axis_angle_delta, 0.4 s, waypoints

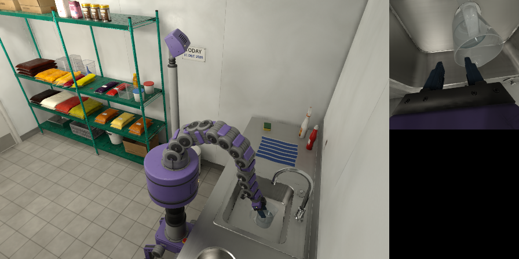R 603 28 181, 48 5 -88, -5 100 4, 47. Base. Camera 533 -957 1425, -30 76 -57, 93 36 0

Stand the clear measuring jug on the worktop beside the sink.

position: -0.7 0.6 -1.0; rotation: 0.66 -0.28 -0.70 2.9
base: 0.0 0.0 0.0
